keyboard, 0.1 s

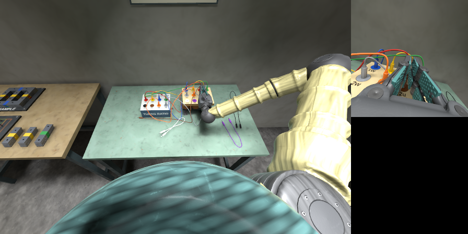R 184 599 688, -3 1 100, 100 0 3, 6. Base. Head -16 53. Camera 810, 0 80 60, 100 0 0

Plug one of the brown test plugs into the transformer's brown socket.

> f3 k1 x6
